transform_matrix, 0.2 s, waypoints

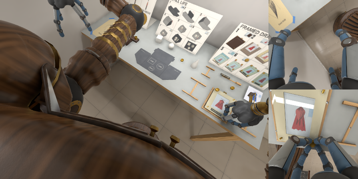R 484 -437 37, 0 0 -100, -73 -68 0, 19, tips 0 -19 177, 17 0 178, 3 19 179, -23 -1 179. L 501 639 318, 0 0 -100, 0 -100 0, 195, tips 0 110 179, 110 0 179, 0 -110 179, -110 0 179. Base. Camera 91 27 739, 38 20 -90, 45 -89 0
right matrix: 0.682 -0.731 -0.002 0.484 -0.731 -0.682 -0.004 -0.437 0.002 0.004 -1.000 0.037; gripper: 0.019; thumb: 0.000 -0.019 0.177; index: 0.017 0.000 0.178; middle: 0.003 0.019 0.179; ring: -0.023 -0.001 0.179
left matrix: 1.000 -0.001 -0.002 0.501 -0.001 -1.000 0.000 0.639 -0.002 0.000 -1.000 0.318; gripper: 0.195; thumb: 0.000 0.110 0.179; index: 0.110 0.000 0.179; middle: 0.000 -0.110 0.179; ring: -0.110 0.000 0.179
base: 0.000 0.000 0.000

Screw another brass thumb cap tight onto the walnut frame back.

right matrix: 0.824 -0.566 0.005 0.484 -0.566 -0.824 0.001 -0.435 0.004 -0.004 -1.000 0.038; gripper: 0.021; thumb: 0.000 -0.021 0.177; index: 0.018 0.000 0.178; middle: 0.003 0.020 0.179; ring: -0.025 -0.001 0.179
left matrix: 1.000 -0.001 -0.001 0.501 -0.001 -1.000 -0.001 0.639 -0.001 0.001 -1.000 0.317
